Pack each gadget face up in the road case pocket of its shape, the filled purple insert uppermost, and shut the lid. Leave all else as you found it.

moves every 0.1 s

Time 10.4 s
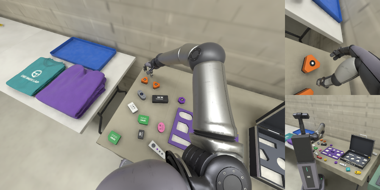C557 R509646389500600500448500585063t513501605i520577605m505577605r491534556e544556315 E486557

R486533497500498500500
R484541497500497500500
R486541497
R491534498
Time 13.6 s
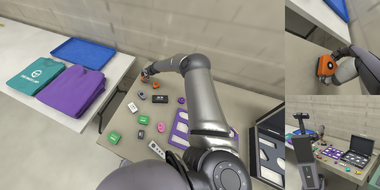C557 R504658388500600500445500583045t513509605i520566606m505566605r491535549e541567317 E486557

R514439487501484501500
R524451478502473502500
R531469471502464502500
R536484468503459503500
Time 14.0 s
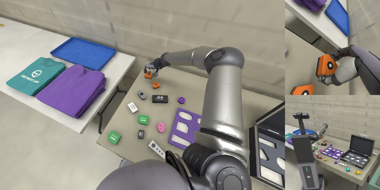C557 R510642382498600501427498568045t513509605i520566606m505566605r491536547e557558313 E486557

R534492471503461504500
R528496476502468503500
R520498484501478502500
hold
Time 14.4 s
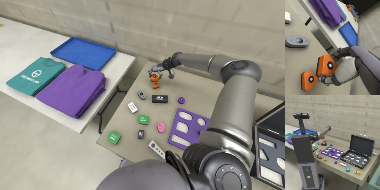C557 R519640374494600503407494536045t513509605i520566606m505566605r491536547e571565307 E486557

R504499495500495501500
hold
hold
hold
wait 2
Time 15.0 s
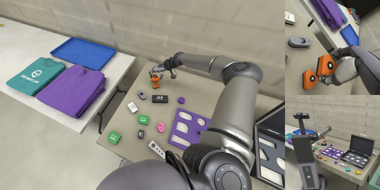C557 R521640373493600502405493532045t513509605i520566606m505566605r491536547e573566307 E486557

B498498497
B492494489
B483488476
B473482463
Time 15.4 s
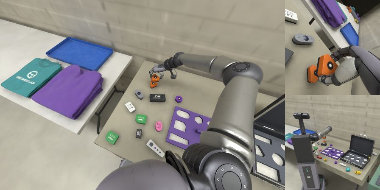C557 R521641373494600502405493532045t513509605i520566606m505566605r491536547e574566305 E486557

R502498497 B465476451
B458471442
B452468434
B447466428
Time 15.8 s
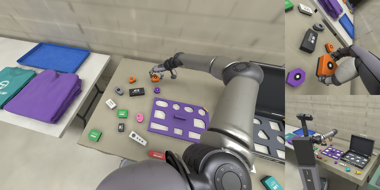C557 R521641373493600502405493532045t513509605i520566606m505566605r491536547e578566302 E486557

B445464424
B444464423
B445465424
B447466427
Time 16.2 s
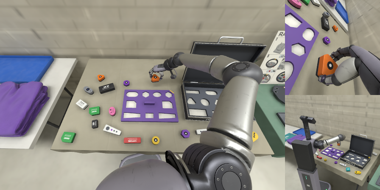C557 R520641373493600502405493532045t513509605i520566606m505566605r491536547e572566306 E486557

B452468433
B457472441
B465476451
B473481462
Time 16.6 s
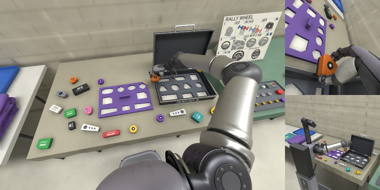C557 R520641374493600502405493532045t513509605i520566606m505566605r491536547e574566305 E486557

B482487474
B491494487
R498500501t500519497r500501500
hold
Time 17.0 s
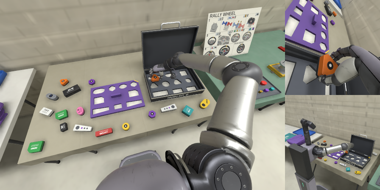C557 R520640374493600503405493532045t513509605i520566606m505566605r491536547e572566307 E486557

hold
hold
hold
hold
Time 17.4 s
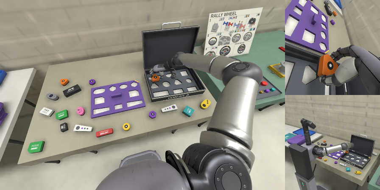C557 R521641374493600502405493532045t513509604i520566606m505566605r491536547e572566307 E486557

hold
R501510499
R503522500500500501500
R504536500
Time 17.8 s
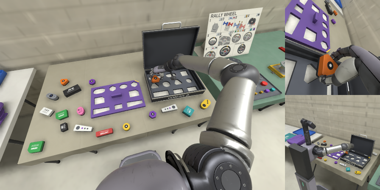C557 R521645374493600502405493532045t512509604i520566606m505566605r491536547e572568307 E486557

R503543500
R502539500500500501500
R500529500
R499519499
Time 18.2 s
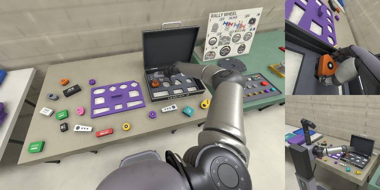C557 R522657374492600502405492532045t512509604i520566606m505566605r491536547e570576309 E486557

R498514499
R499509499
hold
hold
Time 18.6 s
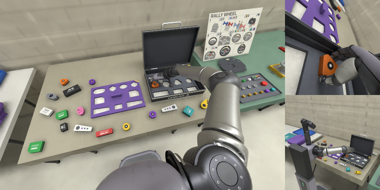C557 R522660374492600502406491532045t512509604i520566606m505566605r491536547e569579309 E486557

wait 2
Rt501510499i500496499m500495499
Rt500499500i500499500m500499500
Rt500499500i500502500m500502500
Rt500498500i500503500m500503500
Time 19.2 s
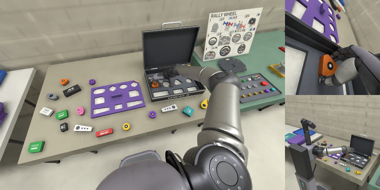C557 R522660374492600502406491532048t512506604i520567606m505567606r491536547e569579309 E486557

R499499499t500497500i500504500m500504500
Rt500496500i500506500m500506500r500499502
Rt500498500r500499504
Rt500501500r500499504
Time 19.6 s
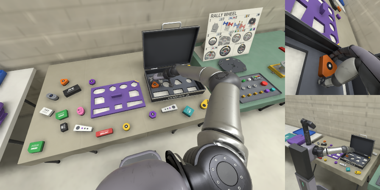C557 R522660374492600502406491532057t512503604i520573606m506573606r491536549e569579309 E486557

Rr500499505
Rr500499504
Rr500499504
hold
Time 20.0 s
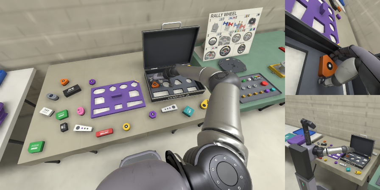C557 R522660374492600502406491532056t512505604i520573606m506574606r492534554e569579309 E486557

R499492499
R499481499
R497465495500499500500
R493450488500497499500
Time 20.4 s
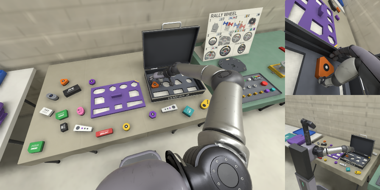C557 R522657374492600502406491532056t512505604i520574606m506574606r492534555e570575309 E486557

R484448473500493499500
R473458457500488498500
R464474443500484498500
R460486435499482498500
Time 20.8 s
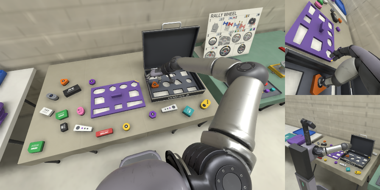C557 R514641363493600502402493521056t512505604i520574606m506574606r492534555e575563305 E486557

R458494432499481498500
R457497431499481498500
R457499431500481498500
R457499431500481498500
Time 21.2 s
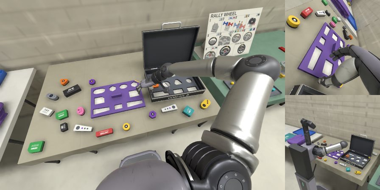C557 R501640341495600500400495500056t512505604i520574606m506574606r492534555e574557304 E486557

R457499431500480498500
R457500431500480498500
R458502431500480498500
R458506432500481498500
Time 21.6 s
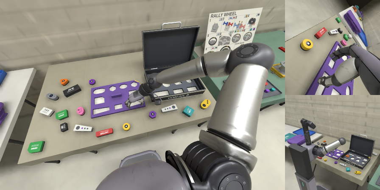C557 R487640319498600500402498478056t512505604i520574606m506574606r492534555e564550307 E486557

R462517438500483498500
R468532448500486499500
R477541462500490499500
R487542478500494500500
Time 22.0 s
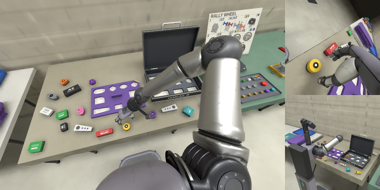C557 R476648301500600500408500462056t512505604i520574606m506574606r492534555e547551313 E486557

R494532490
R498519496
hold
R500502499
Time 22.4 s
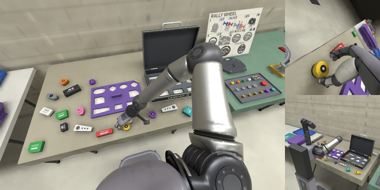C557 R475657298500600500409500459056t512505604i520574606m506574606r492534555e543557315 E486557

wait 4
R500500500
hold
hold
hold
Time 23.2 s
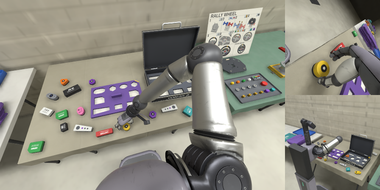C557 R475657299500600500409500459056t512505604i520574606m506574606r492534555e543557315 E486557

R499506500i500501500
R498512501i500499500m500499500
R499517501
R499517500
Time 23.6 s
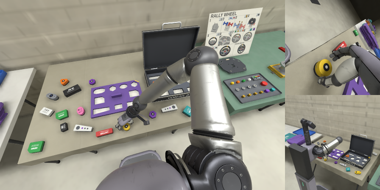C557 R475661299500600500409500459056t512505604i520573606m505573606r492534555e542560316 E486557

R500512499
hold
R499502499
hold
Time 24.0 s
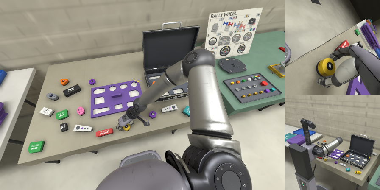C557 R475663299500600500409500459056t512505604i520573606m505573606r492534555e541562317 E486557

hold
hold
Rt501505500i500496500m500495500
hold
Rt500505500i500496500m500495500
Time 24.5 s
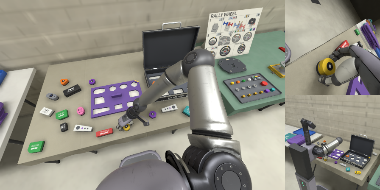C557 R475663299500600500409500459048t513509604i520570606m505569606r492534555e541562317 E486557

Rt500505500i500496500m500494500
Rt500505500i500496500m500494500
Ri500495500m500494500
Rt500504500i500495500m500497500
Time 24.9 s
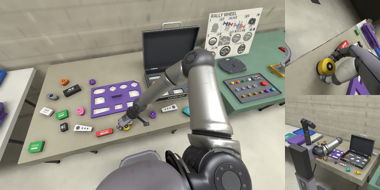C557 R475663299500600500409500459040t513512604i520565606m505564606r492534555e541562317 E486557

Rt500499500i500494500m500500499
R500500500t500501500i500499500m500498499
Rt500508499i500497499m500495498r500500499
Rt501516497i499494498m500492498r500500497
Rt501519496i499492498m500491497
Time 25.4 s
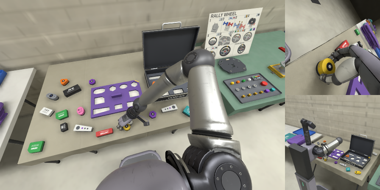C557 R475663299500600500409500459037t513513604i520563605m506562605r492534554e541562317 E486557

Rt501518497m499491498
Ri499491499m499490498r500500498
Rr500500498
Rr500500498
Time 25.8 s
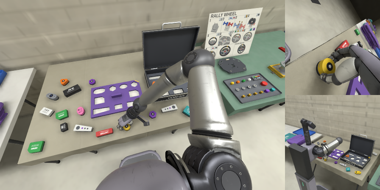C557 R475663299500600500409500459036t513514604i520563605m505562605r492534552e541562317 E486557

hold
Rr500500498
R499493499
R499481499
R502464501500502500500r500501498
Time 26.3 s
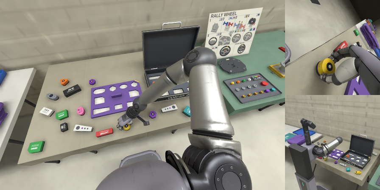C557 R475660299500600500409500459036t513513604i519562605m505562605r492534549e542561316 E486557

R507447505500505500500
R519444514500511500500
R535454527500520500500
R549470538500529500500r500501499
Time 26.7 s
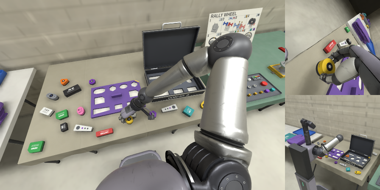C557 R482644305500600500404500473036t513513604i519562605m505562605r492535547e552547310 E486557

R557484544500534500500
R561493547500536500500
R562498548500537500500
R563500549500538499500
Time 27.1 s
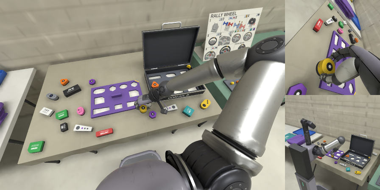C557 R502641320499600500401499514036t513513604i519562605m505562605r491536547e569543300 E486557

R563500549500538499500
R563500549500538499500
R563500550500538499500
R564500550500538499500
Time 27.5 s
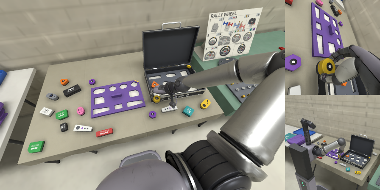C557 R522641336499600500415500553036t513513604i519562605m505562605r491536547e578542293 E486557

R564500550500538499500
R565499550501538499500
R565499551501538499500
R564499551501538499500
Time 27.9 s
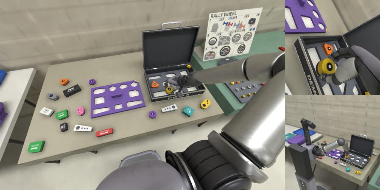C557 R543642352499600500445500584036t513513604i519562605m505562605r491536547e580542290 E486557

R564499550500538499500
R564499550501538499500
R564499550501538499500
R563499550501537498500
